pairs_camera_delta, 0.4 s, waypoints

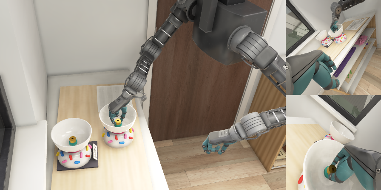R -123 126 1514, -4 78 63, -89 25 -38, 12, tips 13 28 125, 18 65 125, 6 45 70, -10 41 64. L 297 231 1278, -4 77 63, 97 17 -15, 30, tips 15 -25 124, 23 -69 126, 6 -69 125, -10 -40 66. Base. Camera 1183, 4 -78 -63

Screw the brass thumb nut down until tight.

R: position x=+1 y=+0 z=-1 grip=+8 thumb thumb_x=+4 thumb_y=-6 thumb_z=-1 index index_x=-4 index_y=+7 index_z=+0 middle middle_x=+0 middle_y=+0 middle_z=-1 ring ring_x=+0 ring_y=+0 ring_z=+0 | L: position x=+0 y=+0 z=+0 grip=+1 thumb thumb_x=+0 thumb_y=+0 thumb_z=+0 index index_x=+0 index_y=-1 index_z=+0 middle middle_x=+0 middle_y=-1 middle_z=+0 ring ring_x=+0 ring_y=+0 ring_z=+0 | base forward=+0 left=+0 turn_left=+0.0
